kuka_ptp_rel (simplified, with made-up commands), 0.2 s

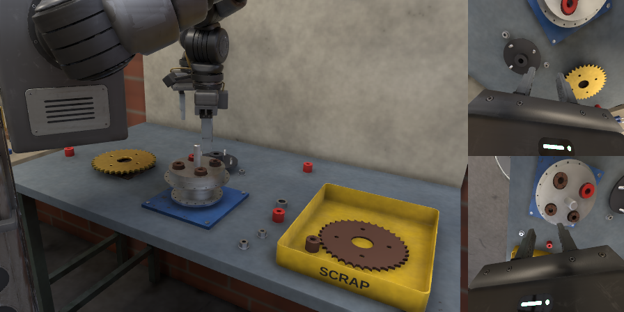R joints 113 4 -107 135 -63 6 67, 335 -64 189, 0 -1 -100, 48 88 -1, 43. L joints 114 22 -115 132 -64 7 93, 396 163 186, -1 0 -100, -97 23 0, 42. Torso joints 750. Base. Camera -16 -802 471, 46 81 -36, 87 -49 3

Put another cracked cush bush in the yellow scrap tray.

R: PTP_REL {A1 -1.03, A2 -8.09, A3 1.75, A4 -3.34, A5 0.13, A6 -0.21, A7 5.20}
L: PTP_REL {A1 0.17, A2 6.91, A3 -2.40, A4 -2.32, A5 -1.24, A6 0.31, A7 -9.41}
